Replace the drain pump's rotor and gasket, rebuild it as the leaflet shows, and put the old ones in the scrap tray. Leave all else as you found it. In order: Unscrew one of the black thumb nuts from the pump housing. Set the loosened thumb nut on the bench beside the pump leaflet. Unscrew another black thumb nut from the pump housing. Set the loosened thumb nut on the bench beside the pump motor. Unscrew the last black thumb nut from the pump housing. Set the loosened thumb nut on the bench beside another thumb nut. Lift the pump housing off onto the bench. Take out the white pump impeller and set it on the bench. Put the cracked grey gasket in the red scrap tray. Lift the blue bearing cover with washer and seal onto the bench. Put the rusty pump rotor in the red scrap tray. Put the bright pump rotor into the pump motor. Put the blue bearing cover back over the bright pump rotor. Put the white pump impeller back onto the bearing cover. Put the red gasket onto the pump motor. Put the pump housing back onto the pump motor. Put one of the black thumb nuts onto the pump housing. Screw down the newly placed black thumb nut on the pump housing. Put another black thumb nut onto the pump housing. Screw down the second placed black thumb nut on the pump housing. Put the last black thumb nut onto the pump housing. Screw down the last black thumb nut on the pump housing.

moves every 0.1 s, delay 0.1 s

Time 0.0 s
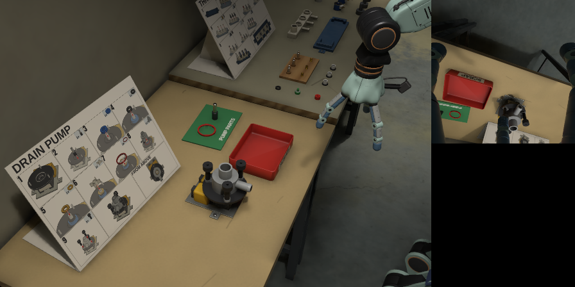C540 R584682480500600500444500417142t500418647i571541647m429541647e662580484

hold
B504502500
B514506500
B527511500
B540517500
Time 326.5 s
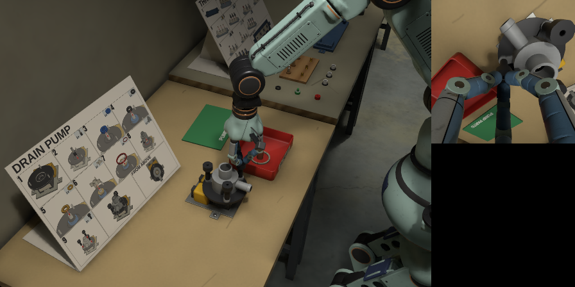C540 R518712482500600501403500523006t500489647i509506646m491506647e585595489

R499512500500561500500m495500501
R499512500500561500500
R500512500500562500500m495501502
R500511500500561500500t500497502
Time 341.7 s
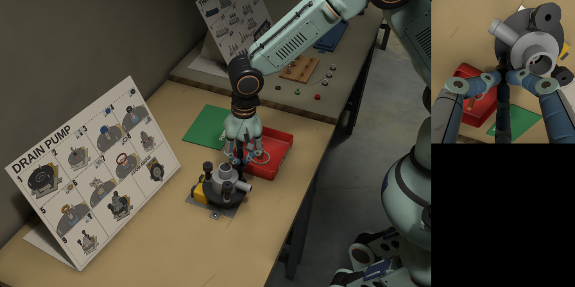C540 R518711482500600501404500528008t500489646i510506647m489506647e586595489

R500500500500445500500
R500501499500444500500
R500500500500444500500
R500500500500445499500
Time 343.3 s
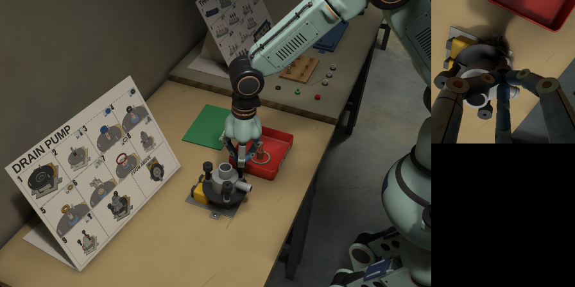C540 R518712482499600499582500443008t500489646i510506646m490506646e585595489

R501512500500553499500
R501512500500556499500m500500501
R501512500500556499500
R501512500500556499500t500499501
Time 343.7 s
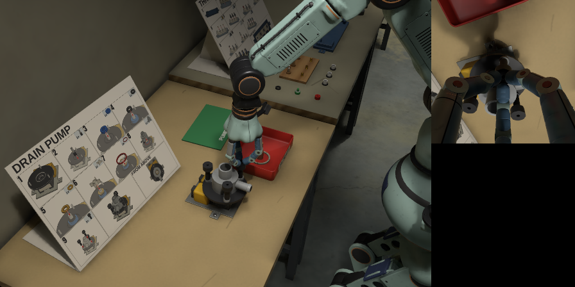C540 R517712482499600500520500402008t500488646i510506646m490506646e585595489

R501512500499556499500
R501512500499556499500
R501512500500556499500
R501512499500556499500i500500502
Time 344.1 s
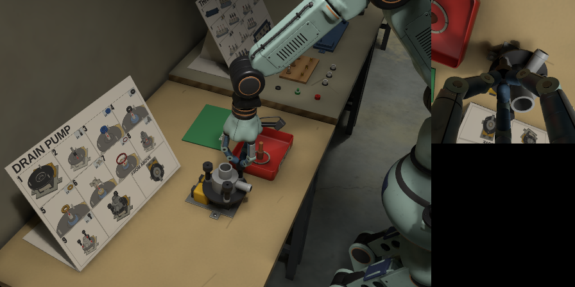C540 R517712483499600500442500419008t500489646i510506646m490506646e585595489

R501512499499555499500t500499502
R501512499499555500500i500500502
R501512499500556500500m501500501
R500512499500556499500
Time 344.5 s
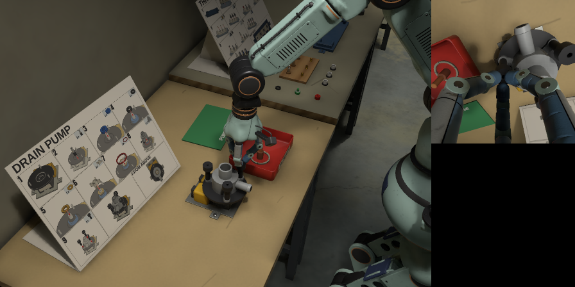C540 R518712483499600501401499486007t500489647i510506647m490506647e585595489

R500512499500556499500
R500512499500556500500
R500513499500555500500
R500511499500551500500
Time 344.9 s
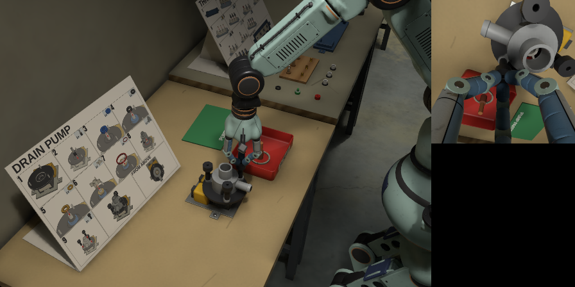C540 R518712483500600501422500563007t500489647i510506647m490506647e585596489

R500505499500533500500
R500498499500514500500i501501501
R500497499
Rt500499500i501501500
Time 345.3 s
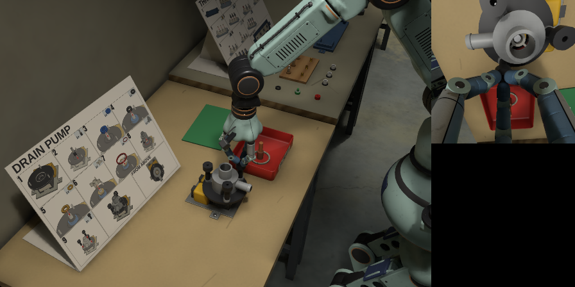C540 R518712482500600501452500588007t500488648i510505648m490506647e586595489

Rt500500499i500501499m499500499
Ri500500499
Rt500497499i503502499m496502499
Rt500486500i512507500m487507500
R500500500i512507500m488507500
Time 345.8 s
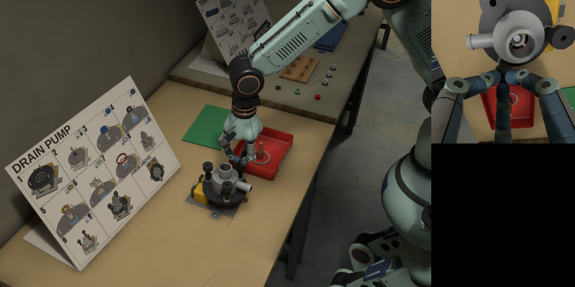C540 R518711482500600501453500588009t500487647i511506647m489506646e586595489

hold
hold
hold
R500501500
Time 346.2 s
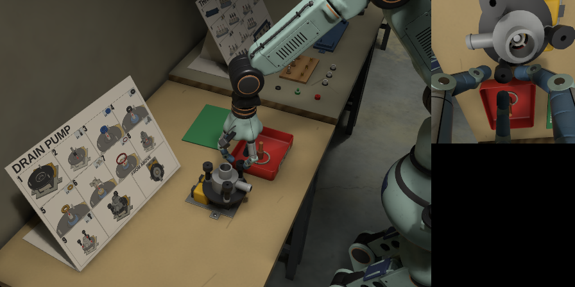C540 R518711482500600501453500588036t500474647i522513647m478513646e586595489

R500505500
R500510500
R500512500
R500511500499500500500
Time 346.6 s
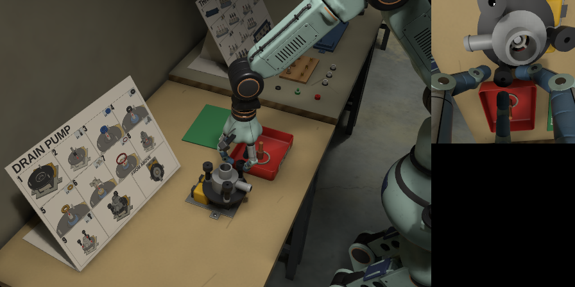C540 R518714482500600501453500588036t500474647i522513647m478513646e585596489

R500506500
R500502500
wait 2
Rt500506500i495497500m504498500
hold
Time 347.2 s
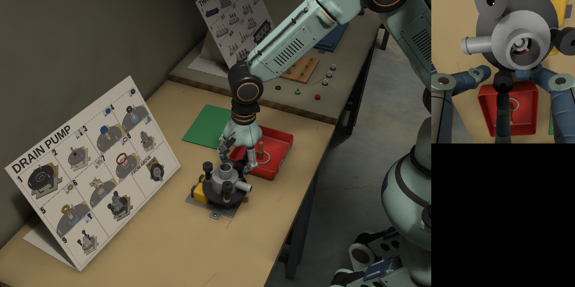C540 R518716482500600500453500588036t500474647i522513647m478513646e583597489

Rt500506500m504498500
Rt500506500i495497500m504498500
Rt500506499i495497500m504498500
Rt500501499i499500499m504498500
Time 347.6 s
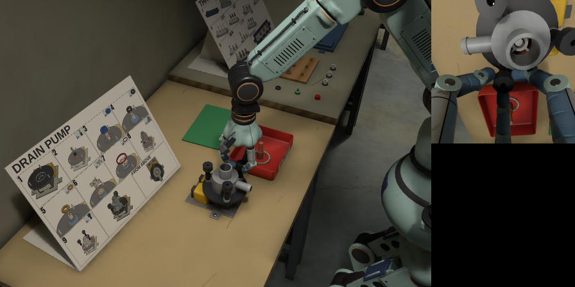C540 R518716482500600500453500588025t500480647i518510647m482511646e583597489

Rt500505497i494497497m505497498
Rt500511495i487492493m512493494
Rt500513494i485491492m513492492
Rm513493493
Rt500512495
Ri487491493
R500500500500504500500
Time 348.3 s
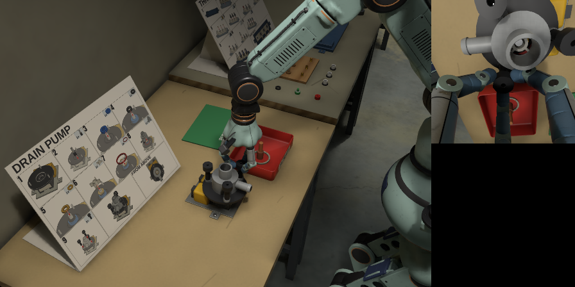C540 R518717482500600500453500588022t500482647i516510646m483509646e583597489

R500500500500511500500
R500500500500517500500
R500500500500518500500
R500500500500519500500
